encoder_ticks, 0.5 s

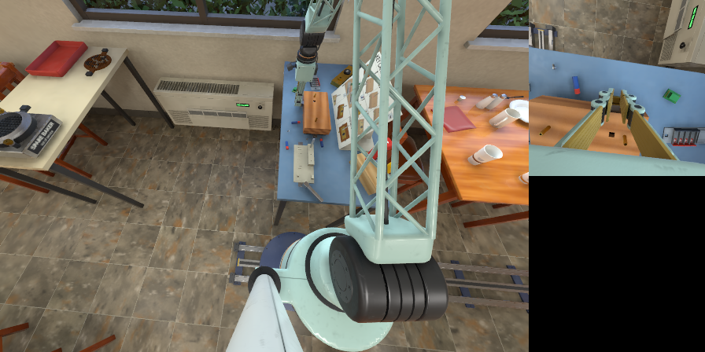R joints -5 54 92 -1 34 -84, 881 71 60, 0 -1 -100, 100 -2 0, 17. Torso joints 235. Base. Camera 41 214 793, 43 3 -90, 6 -100 0
1992,2660,3092,2040,2439,1098,17,235,0,0,2048

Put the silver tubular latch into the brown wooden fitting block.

2002,2659,3093,2036,2440,1091,9,235,0,0,2048
